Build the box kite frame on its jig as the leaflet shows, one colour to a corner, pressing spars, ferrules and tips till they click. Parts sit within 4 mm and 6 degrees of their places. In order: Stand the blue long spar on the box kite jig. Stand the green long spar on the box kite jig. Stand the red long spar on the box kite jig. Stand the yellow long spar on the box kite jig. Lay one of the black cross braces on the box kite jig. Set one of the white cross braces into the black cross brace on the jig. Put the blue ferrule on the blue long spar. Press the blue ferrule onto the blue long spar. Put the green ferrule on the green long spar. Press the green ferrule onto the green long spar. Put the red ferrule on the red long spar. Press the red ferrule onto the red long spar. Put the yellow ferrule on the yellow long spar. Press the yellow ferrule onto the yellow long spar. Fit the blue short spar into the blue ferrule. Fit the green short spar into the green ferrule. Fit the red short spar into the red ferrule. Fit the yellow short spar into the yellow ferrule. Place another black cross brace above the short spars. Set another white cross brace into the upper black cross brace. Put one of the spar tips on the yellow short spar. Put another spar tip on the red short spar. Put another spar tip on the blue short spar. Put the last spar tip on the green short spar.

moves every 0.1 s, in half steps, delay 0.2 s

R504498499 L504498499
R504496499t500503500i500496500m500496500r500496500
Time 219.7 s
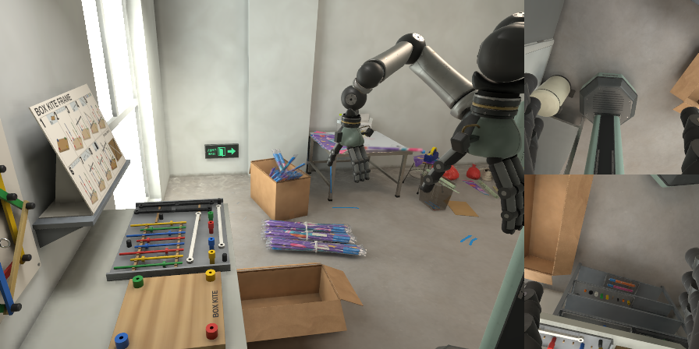C522 R572598508500600500551500414126t500425645i523574647m500574647r477574647e628506554 L589562376501600500449500586126t500576645i523426647m500426647r477426647e672494386

R502494500t500507500i500493500m500493500r500493500
R502494500t500510500i500491500m500491500r500491500
Rt500510500i500490500m500490500r500490500
Rt500509499i500490499m500490499r500490499
Rt500507499i500490499m500490499r500490499
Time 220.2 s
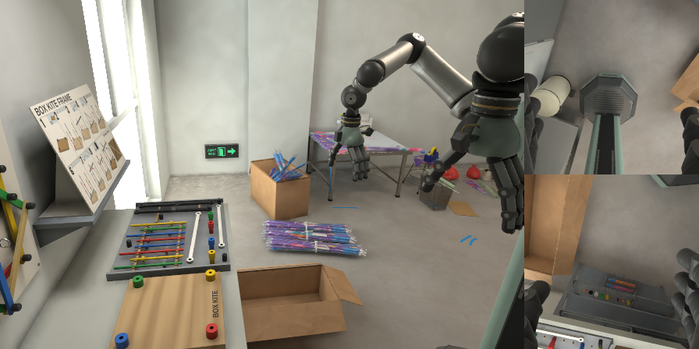C522 R572598508500600500551500414111t500435646i523563647m500563647r477563647e628505554 L589562376501600500449500586126t500576645i523426647m500426647r477426647e672494387

Rt500506500i500490500m500490500r500490500
Rt500506500i500490500m500490500r500490500
Rt500507500i500489500m500489500r500489500
R506496499t500509500i500488500m500488500r500488500
Rt500509500i500488500m500488500r500488500
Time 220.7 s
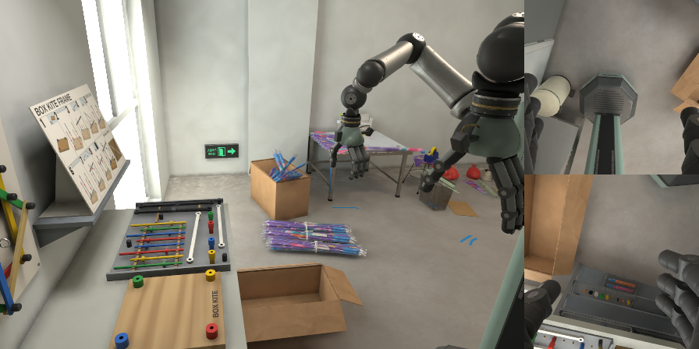C522 R572598508500600500551500414085t500444645i523547646m500547646r477547646e628505554 L589562376501600500449500586126t500576645i523426647m500426647r477426647e672494387

R506496499t500510500i500488500m500488500r500488500
Rt500510500i500489500m500489500r500489500
Rt500510499i500489500m500489500r500489500
Rt500509500i500488500m500488500r500488500
Rt500510500i500488500m500488500r500488500
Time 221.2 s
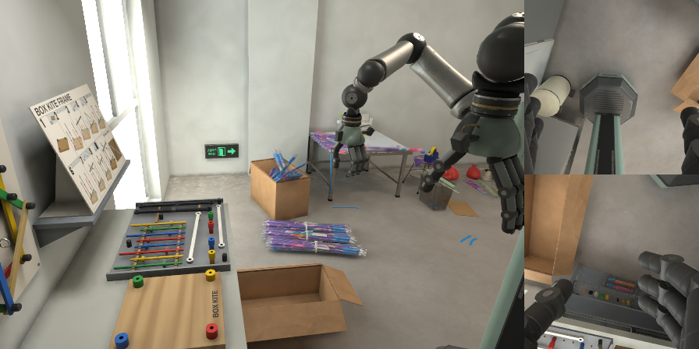C522 R572597508500600500551500414055t500457645i523530647m500530647r477530647e628505554 L589562376501600500449500586126t500576645i523426647m500426647r477426647e672494387

R502496500t500511500i500489500m500489500r500489500 L504496499
R504488499t500512500i500495500m500495500r500495500e495490497 L504488499e496494501
R504476499t500512500i500496500m500496500r500496500e495476497 L504476499e496480501
R504464499t500512500e495466497 L506466499e494470501
R504456499t500509500i500499500m500499500r500499500e497460496 L506458499e494466503
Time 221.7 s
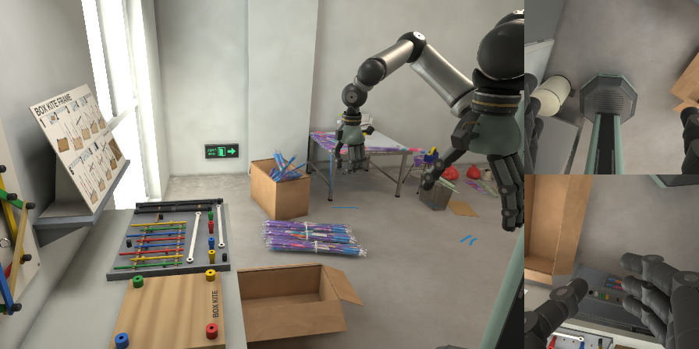C522 R572595508500600500551500414027t500472645i523517647m500517647r477517647e628502554 L588559376501600500449500586126t500576645i523426647m500426647r477426647e672491387

R504446499t500509497i500494498m500494498r500494498e499454496 L504448499e495462507
R504448499t500502500i500499500m500499500r500499500e499456496 L504450499e495464507
R502456500t500503500e497460496 L504456501e495466505
R502458500t500509497i500497499m500497499r500497499e495460497 L504458499e494466503
R504458499t500522490i500489496m500489496r500489496e495460497 L504458499e494464501
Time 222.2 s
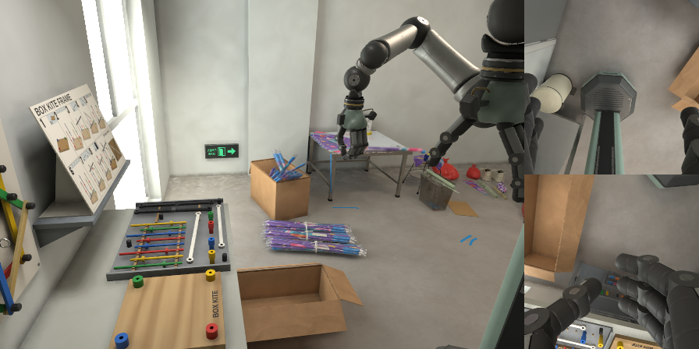C522 R572582508500600500551500414014t500481645i523514646m500514646r477514646e629491554 L589547376501600500449500586126t500576645i523426647m500426647r477426647e672480387

R504458499t500500501i500501501m500501501r500501501e495460497 L504460499e494464501
R504456499i500505502m500505502r500505502e495460497 L506458499e494464501
R504456499e495458497 L506458499e494464501
R504456499e495458497 L504456499e494462501
R504456499e495458497 L504456499e494464503
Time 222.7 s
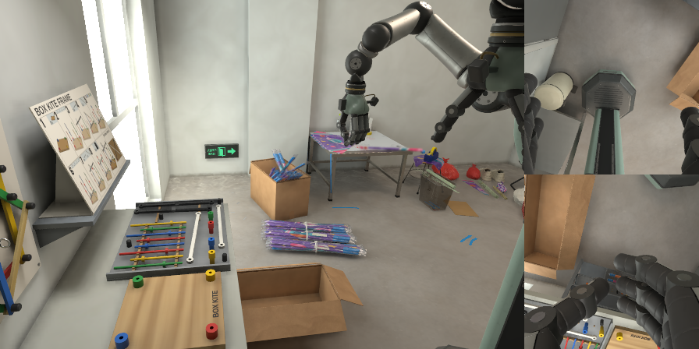C522 R572570508500600500551500414010t500486644i523513647m500513647r477513647e629479554 L589535376501600500449500586126t500576645i523426647m500426647r477426647e672468387

R504458499e495458497 L504458499e494464503
R502458500e495458497 L504460499e494464501
R502456500e495458497 L504458499e494464501
R504456499e495458497 L504456499e494464503
R506460499e495460497 L506460499e494466501
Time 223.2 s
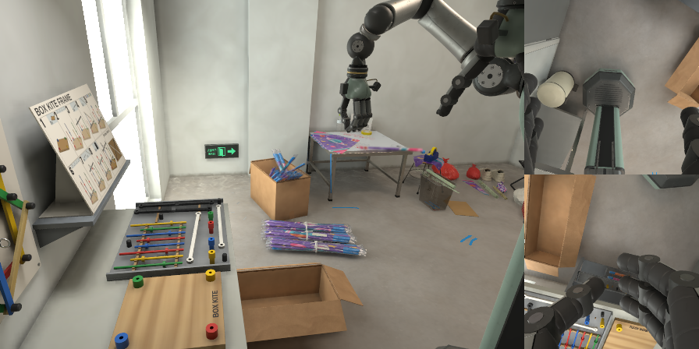C522 R572559508500600500551500414012t500484645i523514647m500514647r477514647e629467554 L589523376501600500449500586126t500576645i523426647m500426647r477426647e672456387

R504466499e493464497 L506468499e493466497
R504476499e491472497 L504478499e493474497
R504488499 L504488499
hold
hold
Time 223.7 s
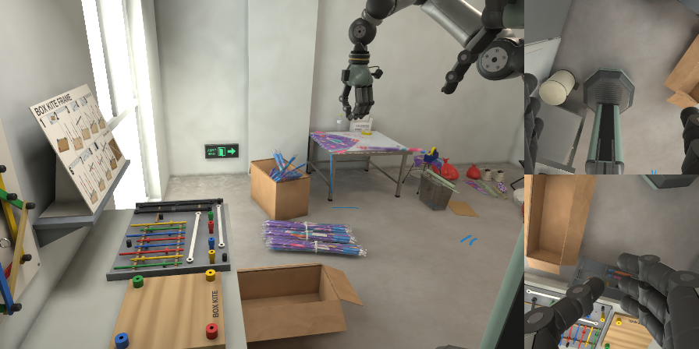C522 R572552508500600500551500414012t500484645i523514647m500514647r477514647e628459554 L589516376501600500449500586126t500576645i523426647m500426647r477426647e672448386

hold
hold
hold
B502499500
B506497500
B512494499
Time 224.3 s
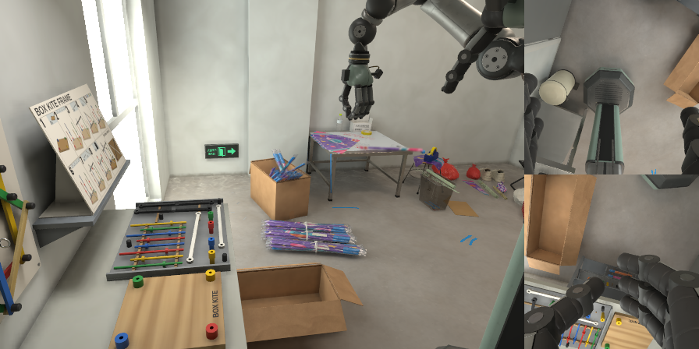C522 R572551508500600500551500414012t500484645i523514647m500514647r477514647e628459554 L589516376501600500449500586126t500576645i523426647m500426647r477426647e672448386

R498500498 B518490499
B523487499
B527485498
B532483498
B537481498
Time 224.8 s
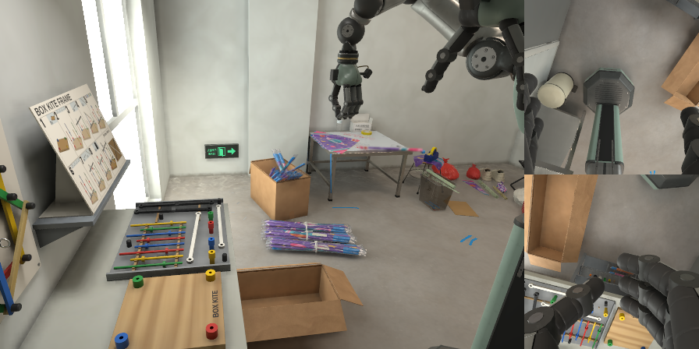C522 R560552508500600500551500414012t500484645i523514647m500514647r477514647e616459554 L576516376501600500449500586126t500576645i523426647m500426647r477426647e659448386

B541479498
B544477497
B547475497
B550473497
B552472497
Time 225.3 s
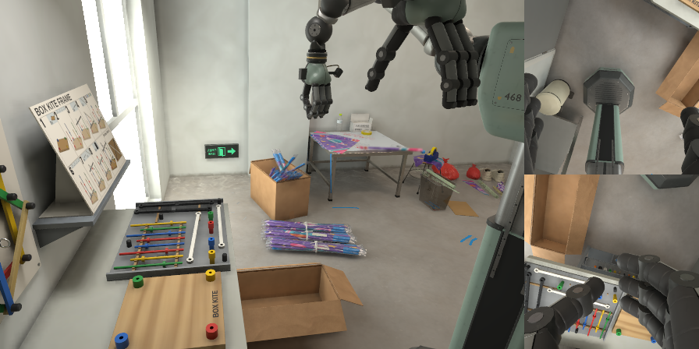C522 R535551508500600500550500413012t500484645i523514647m500514647r477514647e591459553 L550516376501600500450500587126t500576645i523426647m500426647r477426647e633448385

B553471497
B554471497
B554471497
B555471497
B555471497
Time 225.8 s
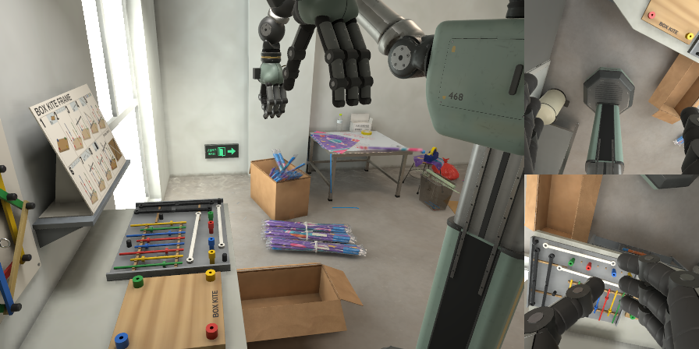C522 R498552509500600500549500413012t500484645i523514647m500514647r477514647e559459554 L511516377501600500451500587126t500576645i523426647m500426647r477426647e599448385

B554471497
B552473497
B551473497
B547475497
B544476498
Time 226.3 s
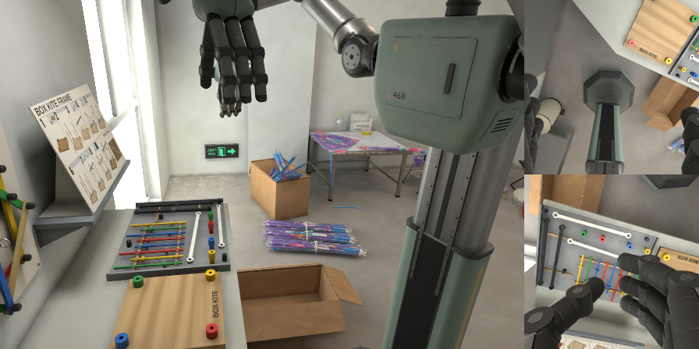C522 R468552510500600500548500412012t500484645i523514647m500514647r477514647e527459554 L480516377501600500452500588126t500576645i523426647m500426647r477426647e565448385

B540479498
B537480498
B532483498
B528485498
B523488499
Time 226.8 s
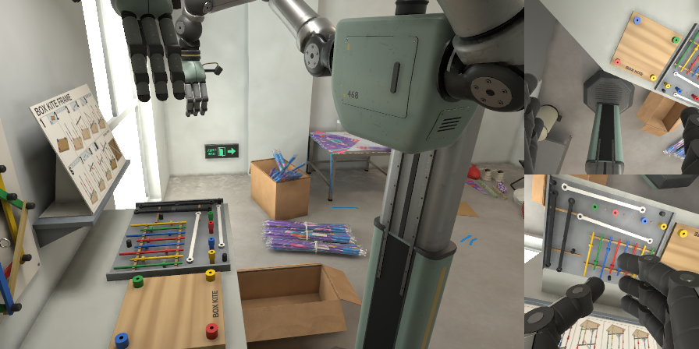C522 R445552511500600500547500412012t500484645i523514647m500514647r477514647e503459554 L455516378501600500453500588126t500576645i523426647m500426647r477426647e540447384

B518490499
B512493499
B507497500
hold
hold
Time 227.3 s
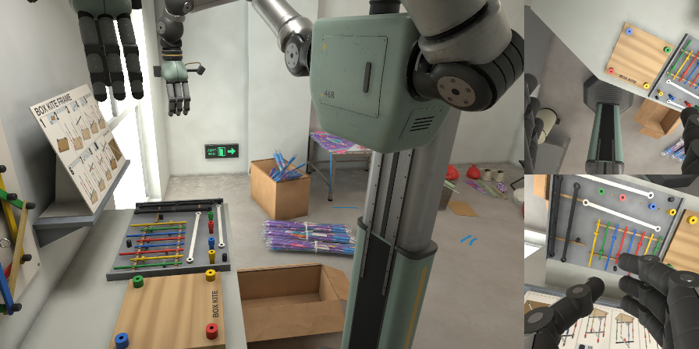C522 R435552511500600500547500412012t500484645i523514647m500514647r477514647e494459555 L445516379501600500453500588126t500576645i523426647m500426647r477426647e530447385

hold
hold
hold
hold
hold
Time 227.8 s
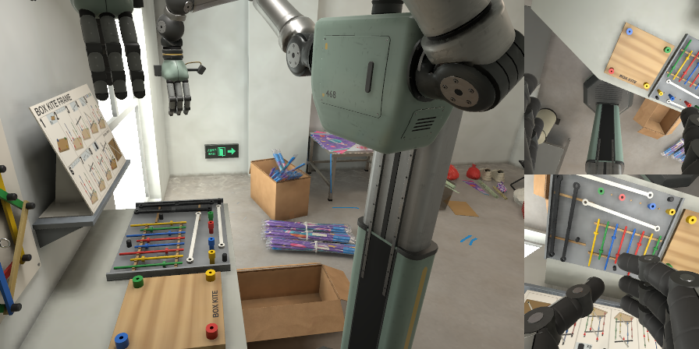C522 R435552511500600500547500412012t500484645i523514647m500514647r477514647e493459554 L445516378501600500453500588126t500576645i523426647m500426647r477426647e529448385

hold
hold
R504496499499510496500 L511498496
R502498498498522488500 L513500494
R499506496495538481500e473494474 L519500491
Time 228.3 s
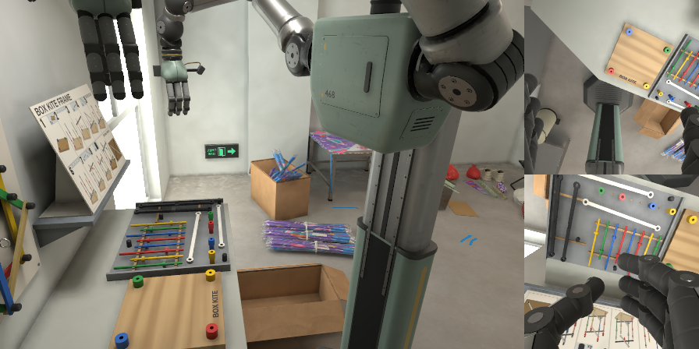C522 R435551511501600500545499410012t500484645i523514647m500514647r477514647e493459554 L446516378501600500453500588126t500576645i523426647m500426647r477426647e530447384

R499514494491552475500e469498473 L526500487
R501526492489558473500e466522490 L536498483
R503540491487558474500 L543498480
R504552489484560477500 L547498479
R504564487482560479500 L547498479
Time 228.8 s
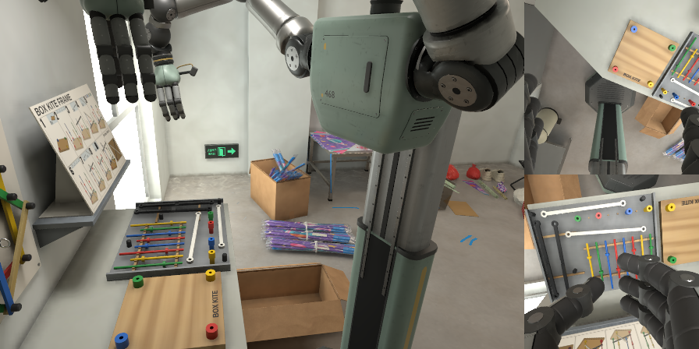C522 R434559508522596483491485402012t500484645i523514647m500514647r477514647e485464551 L454516374501600500453500588126t500576645i523426647m500426647r477426647e536443378

R503576485480560481500 L549498477e524494461
R503580483479558485500 L547500477e519500458
R503576483480552489500e520614555 L541500478e516500465
R505568483484544493500e523584541 L535500482e514498475
R505562483487540494500e523542524 L534500484
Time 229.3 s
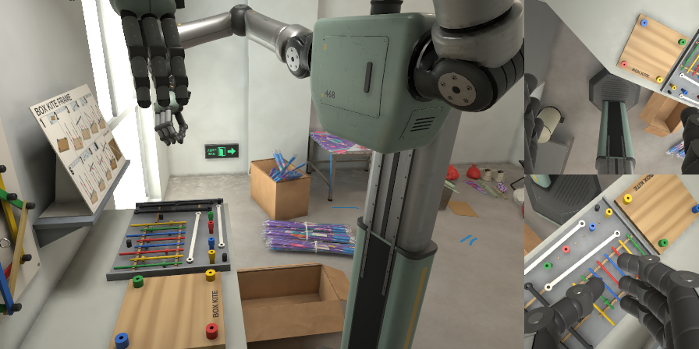C522 R434578504521587455443474422013t500484645i523514647m500514647r477514647e486492566 L464516369500600500453500588126t500576645i523426647m500426647r477426647e545440366

R503564483487544498500e523500514 L535500482
R503572485487550498500e518484507 L539498479
R502572487488556500500 L541498478e521504472
R498574488490562502500 L545498478e522506466
R494570489493566505500 L547500477
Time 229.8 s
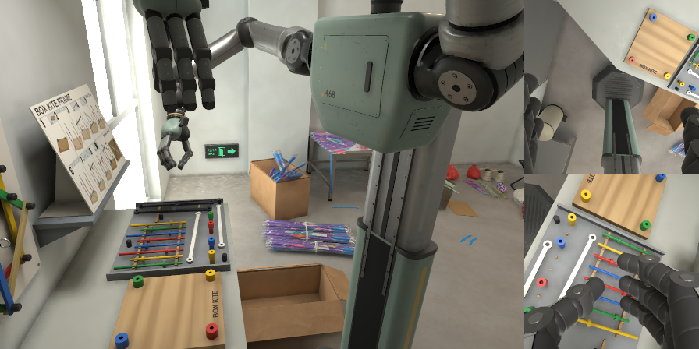C522 R433597499501580440414469458013t500484645i523514647m500514647r477514647e492495570 L473516364500600500453500588126t500576645i523426647m500426647r477426647e552439359

R492568489497568505500 L547500477
R490560492501568504500 L547498477
R489554494505566503500 L546500475
R485550497510566500500 L546500475
R483546497514566498500 L546500475
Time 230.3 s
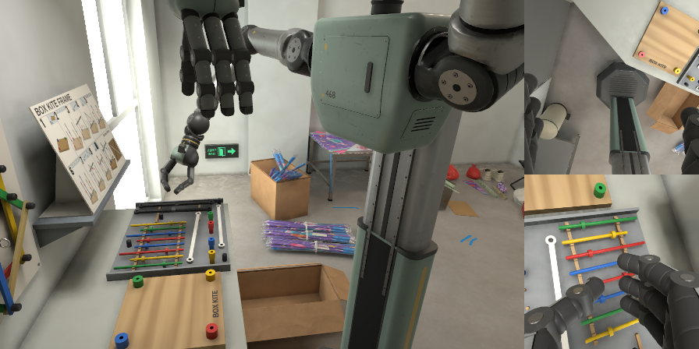C522 R429615496463578450407467517013t500484645i523514647m500514647r477514647e491504571 L485516357500600500453500588126t500576645i523426647m500426647r477426647e563438350

R479538498513566494500 L546498475
R478534500514566489500 L547500477
R480524502513554492500 L539500481
R488514500509532494500 L526500487
R493508497507520495500e491546483 L519498493
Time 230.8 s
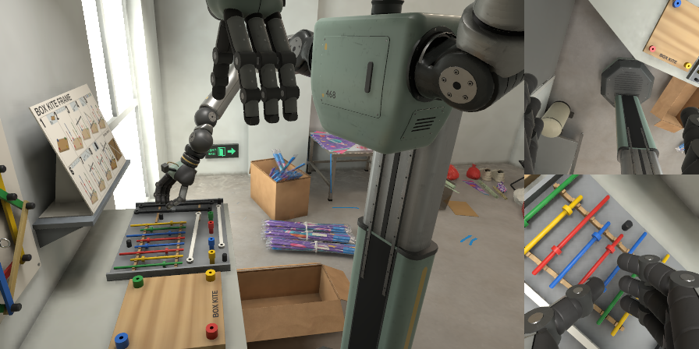C522 R422627497450585487431469565013t500484645i523514647m500514647r477514647e487523567 L497516351500600500453500588126t500576645i523426647m500426647r477426647e573439344

R496506499505516495500e503556485 L515498495
R495506495503514495500e518578485 L515498495
R496508499503516493500e536602483 L515498493
R497506507505518493500e536602475 L515498493
R497506507505518495500e529590466 L515500493
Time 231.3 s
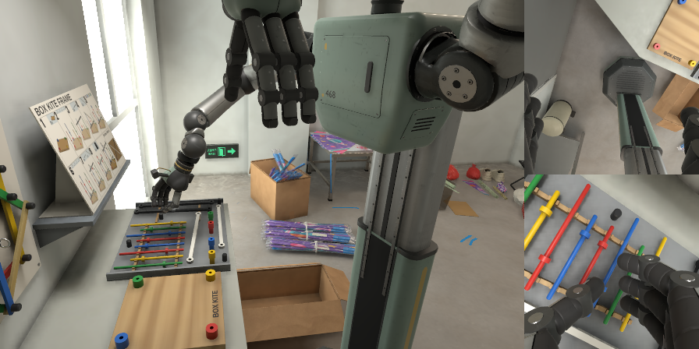C522 R420629496453588496439470573013t500484645i523514647m500514647r477514647e490542563 L500516350501600500453500588126t500576645i523426647m500426647r477426647e577439343

R492508499503522493500e530612442 L519500491
R492512499504526489500e534636407 L522500488
R492512499504528487500e530634375 L524500488
R493512495502524489500e517600381 L524500488
R497512494503516493500e501550425 L532500484
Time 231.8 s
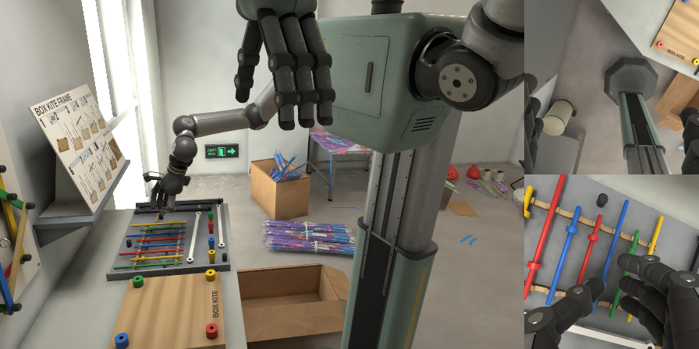C522 R418632498462592508454473585013t500484645i523514647m500514647r477514647e499573544 L504516347501600500453500588126t500576645i523426647m500426647r477426647e581439341

R498506498e494518467 L541498480
R500498498500502500500e494504491 L534498486
hold
hold
hold
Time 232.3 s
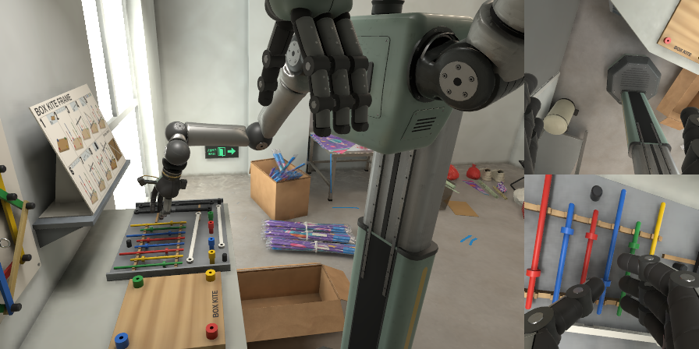C522 R418634497465593511459474588013t500484645i523514647m500514647r477514647e500579535 L512516344500600500453500588126t500576645i523426647m500426647r477426647e588441339

hold
hold
L506498501
L508496501
R502498502
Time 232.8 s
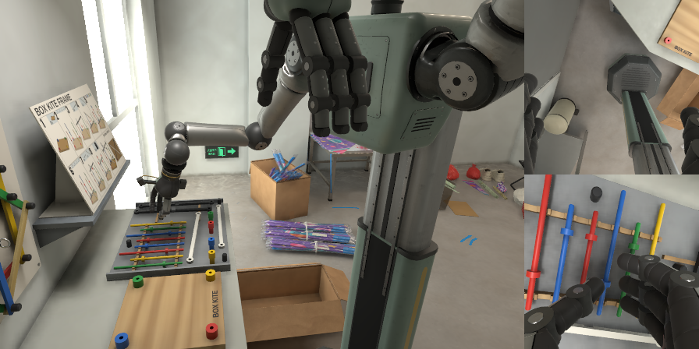C522 R417634497465593511459474588013t500484645i523514647m500514647r477514647e500579535 L511516344501600500453500588126t500576645i523426647m500426647r477426647e588440339

hold
L504500499
hold
hold
hold
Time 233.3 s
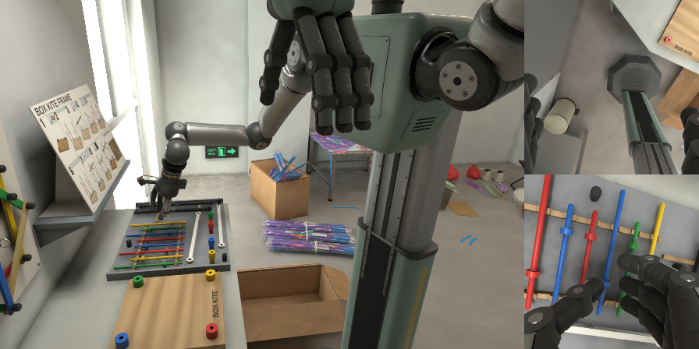C522 R417634498465593511459474588013t500484645i523514647m500514647r477514647e500579535 L512516343501600500453500588126t500576645i523426647m500426647r477426647e588440339

hold
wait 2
R498504498505498507500e518504507
R492512499508498513500e529504515
R489532504508510501500e515518479
R483546509506522487500e494532430
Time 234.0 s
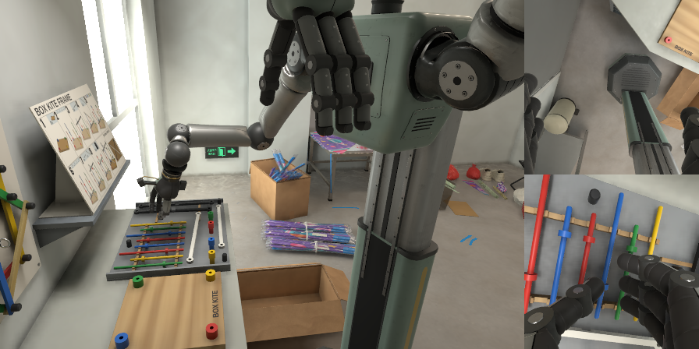C522 R416636497461591514460470587013t500484645i523514647m500514647r477514647e503580536 L512516343501600500453500588126t500576645i523426647m500426647r477426647e588440339

R483540509500530476500e482540387
R490526510492532469500e474530375 L500500498
R499526504488528470500e470512398
R503526504490524475500e469498439
R503520504493518483500e475492472
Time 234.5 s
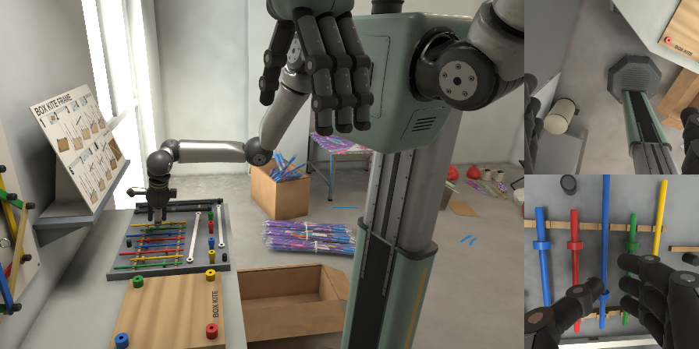C522 R412646500487598518477480595013t500484645i523514647m500514647r477514647e498587510 L511516343501600500453500588126t500576645i523426647m500426647r477426647e588440339

R502516502496510491500
R502512500497504496500
R502506502
hold
hold
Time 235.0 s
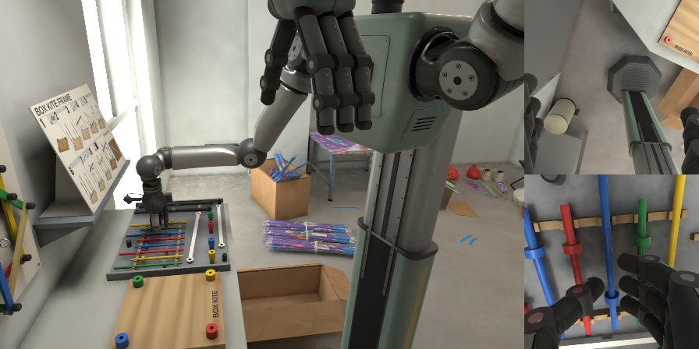C522 R413651501498599514484486598013t500484645i523514647m500514647r477514647e495586507 L512516344501600500453500588126t500576645i523426647m500426647r477426647e588440339

R502498500
hold
R502502502
R502516502
R503530504500502502500
R503528504
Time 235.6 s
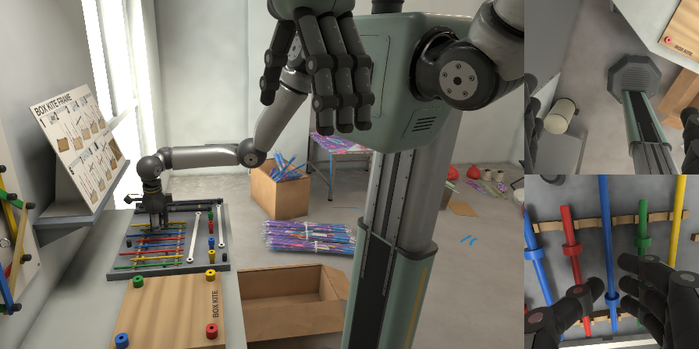C522 R413652501498599514484486598013t500484645i523514647m500514647r477514647e495586509 L512516343501600500453500588126t500576645i523426647m500426647r477426647e588440339

R500514502
R502506500
hold
hold
hold
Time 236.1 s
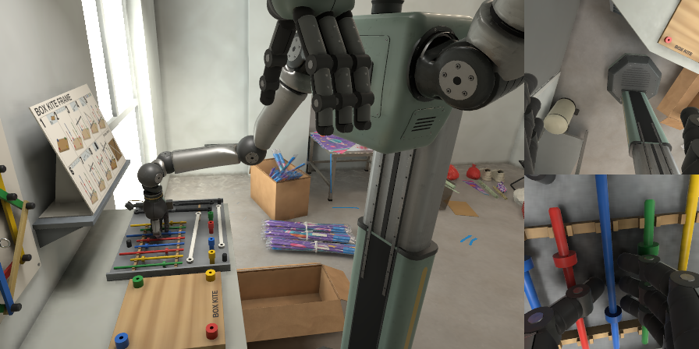C522 R412657501497599514485486598013t500484645i523514647m500514647r477514647e495585512 L512516344501600500453500588126t500576645i523426647m500426647r477426647e588440339

Rt500502500i500498500m500498500r500498500
Rt500505500i500495500m500495500r500495500
Rt500505500i500494500m500494500r500494500
Rt500505500i500494500m500494500r500494500
Rt500501500i500494500m500494500r500494500
Rt500505498i500497499m500497499r500497499
Rt500513494i500494497m500494497r500494497
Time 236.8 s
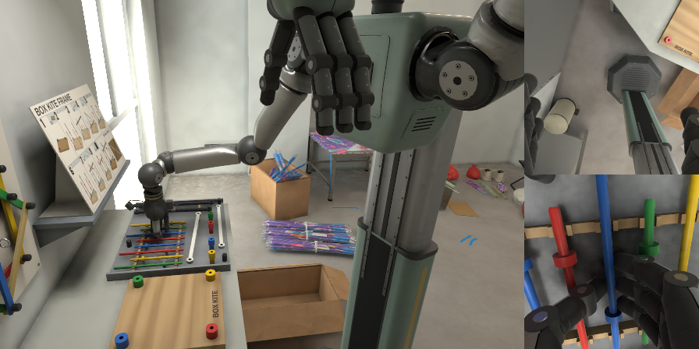C522 R412657501497599514485486598005t500487646i523509648m500509648r477509648e495585512 L512516344501600500453500588126t500576645i523426647m500426647r477426647e588440339

Rt500521490i500491495m500491495r500491495
Rt500521489i500489495m500489495r500489495
Rt500521489i500488495m500488495r500488495
hold
hold
R502488500
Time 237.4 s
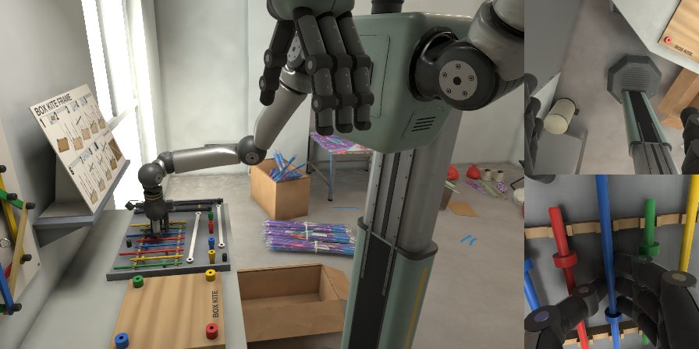C522 R412657501497599514485486598002t500489645i523509647m500509647r477509647e495585512 L512516344501600500453500588126t500576645i523426647m500426647r477426647e588440339

R502476500498498502500
R503464495496492509500
R508456488493486519500
R519446470490478532500
R529442446483470542500e585522546
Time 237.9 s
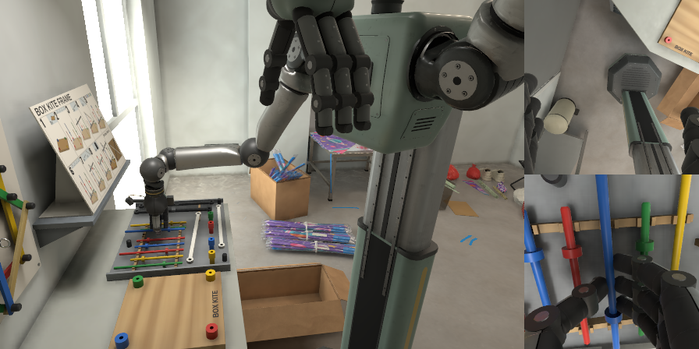C522 R413649499485598510479487597002t500489645i523509647m500509647r477509647e500588511 L511516343501600500453500588126t500576645i523426647m500426647r477426647e588440339

R537446422481468540500e585510568
R542456407480470536500e578496575
R545464397478472534500e570490573
R542468395477474531500e556486565
R538470394479476528500e539484548
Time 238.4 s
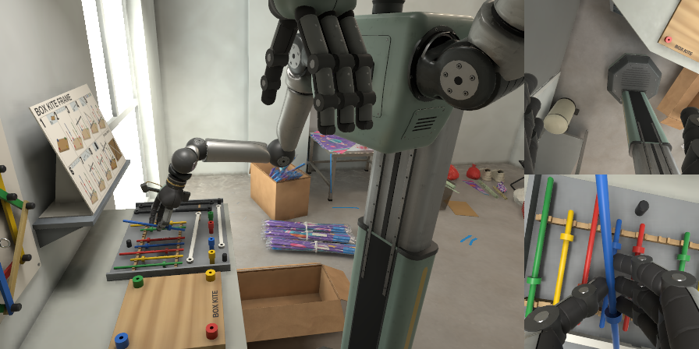C522 R422637478455588487458492590002t500489645i523509647m500509647r477509647e523590527 L512516344501600500453500588126t500576645i523426647m500426647r477426647e588440339

R534472392479478528500e530486533
R527472391477482529500e523496514
R521472393475484529500e517504495
R513474390475486529500e513512473
R508474387475490529500e508518456
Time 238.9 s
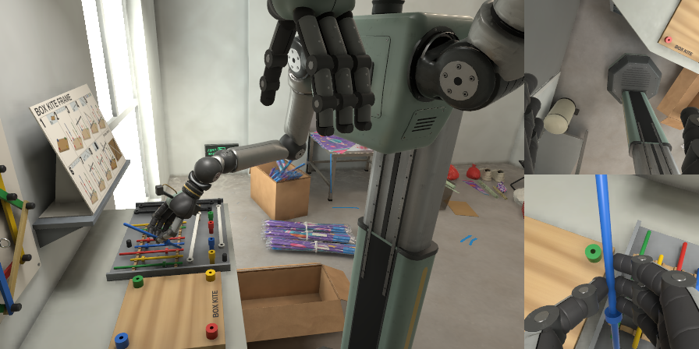C522 R430628448439569461443496582002t500489645i523509647m500509647r477509647e530588533 L512516343501600500453500588126t500576645i523426647m500426647r477426647e588440339

R500474388477492529500
R494474389477494529500
R490476388475496529500
R488478386473498531500
R486486389473502533500
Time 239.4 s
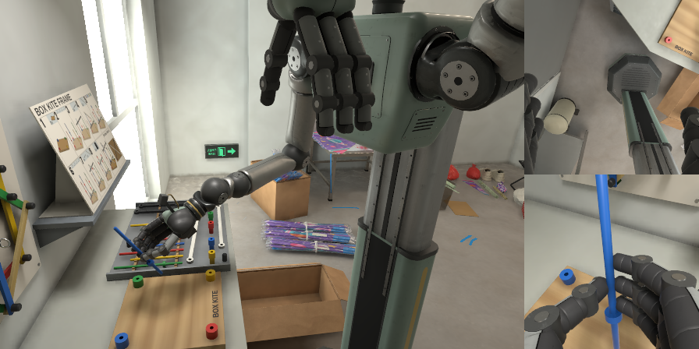C522 R429621416428540443438499578002t500489645i523509647m500509647r477509647e531594517 L512516343501600500453500588126t500576645i523426647m500426647r477426647e588440339

R487496391473504533500
R490514408475508531500
R492528434480510526500
R498530468489508516500
R502526489494506509500
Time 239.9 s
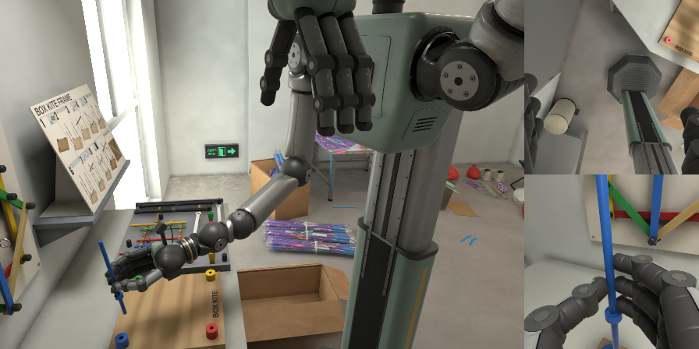C522 R424622389418503443443500582002t500489645i523509647m500509647r477509647e529596490 L512516343501600500453500588126t500576645i523426647m500426647r477426647e588440339

R502518502
R501510504
hold
hold
hold
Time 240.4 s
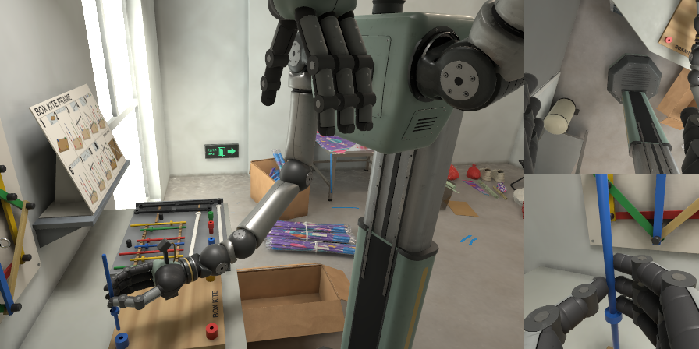C522 R424626389417500444444500583002t500489645i523509647m500509647r477509647e529596485 L512516343501600500453500588126t500576645i523426647m500426647r477426647e588440339

hold
hold
R501500506
R499500506
hold
hold
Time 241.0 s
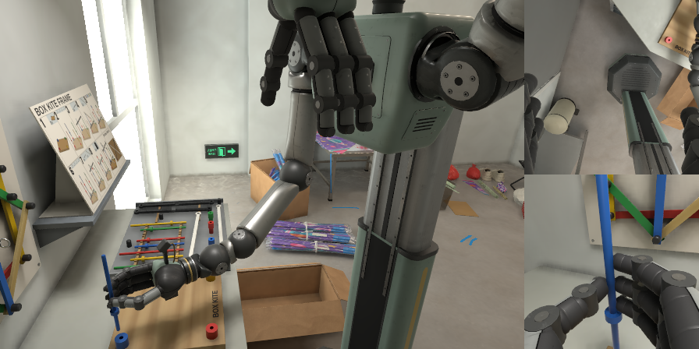C522 R424626389417500444444500583002t500489645i523509647m500509647r477509647e529596485 L512516343501600500453500588126t500576645i523426647m500426647r477426647e588440339

hold
R509512504
R514524508498500502500
R509522504
R500514500
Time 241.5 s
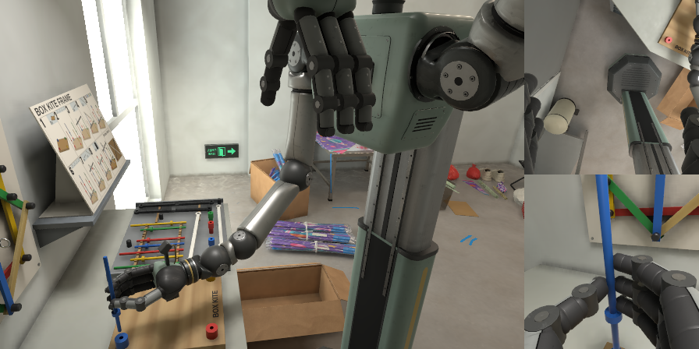C522 R426629389417499444444500583002t500489645i523509647m500509647r477509647e529596485 L512516343501600500453500588126t500576645i523426647m500426647r477426647e588440339

R496510499
R496508499
R498506500
R501502504
R503502504
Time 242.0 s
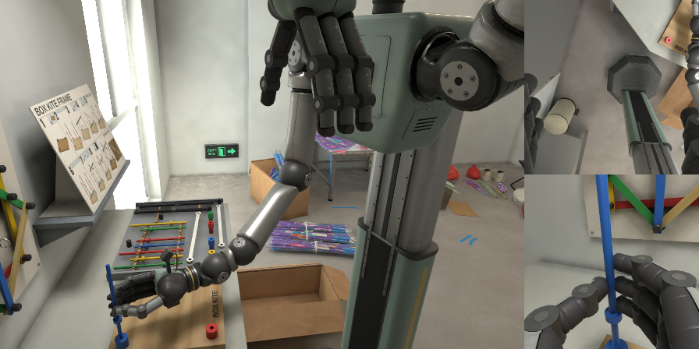C522 R425632389417499444444500583002t500489645i523509647m500509647r477509647e528595482 L512516343501600500453500588126t500576645i523426647m500426647r477426647e588440339

hold
hold
hold
R501512504t500525486i500485493m500485493r500485493
R503524504t500526485i500484492
R502524502m500484492
